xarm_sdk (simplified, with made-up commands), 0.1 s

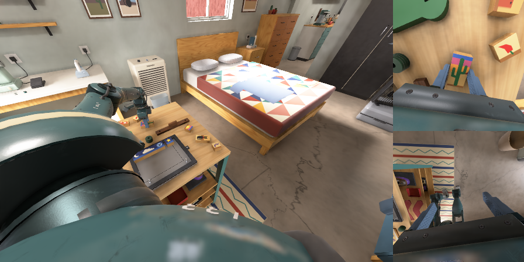R 356 -216 319, 0 0 -100, 0 -100 0, 110. L 382 696 24, 0 0 -100, 61 79 0, 42. Base. Head 39 44. Camera 93 52 565, 56 46 -69, 64 -77 0
right.set_servo_cartesian([356.1, -216.0, 318.8, -180.0, 0.0, 0.0])
right.set_gripper_position(850)
left.set_servo_cartesian([382.2, 696.1, 23.6, 179.9, -0.1, 142.6])
left.set_gripper_position(327)
base.move(0.0, 0.0, 0.0)
head.move(39.5, 43.9)

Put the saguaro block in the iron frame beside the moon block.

left.set_servo_cartesian([382.2, 696.0, 23.6, 179.9, -0.1, 142.7])
left.set_gripper_position(221)
base.move(0.2, -0.1, 0.0)
